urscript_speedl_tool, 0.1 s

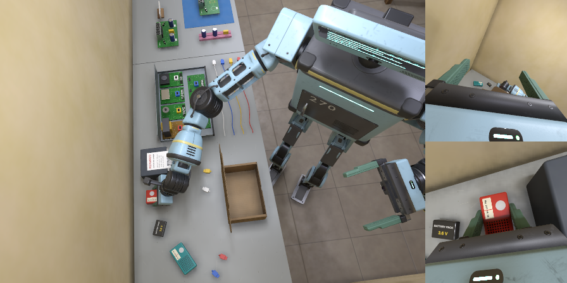R -282 1201 293, -54 84 -4, -8 0 100, 56. L 299 668 151, -95 7 -29, -30 -27 91, 110. Base. Camera 1222, -4 91 41, 100 4 0

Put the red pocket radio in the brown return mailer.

speedl(in_tool([0.005, -0.030, -0.057, 0.31, 0.08, -0.29]), a=5) # right
rq_move(138) # right
speedl(in_tool([0.000, 0.000, 0.000, 0.00, 0.00, 0.00]), a=5) # left
rq_move(0) # left
set_base([0.000, 0.000, 0.00])
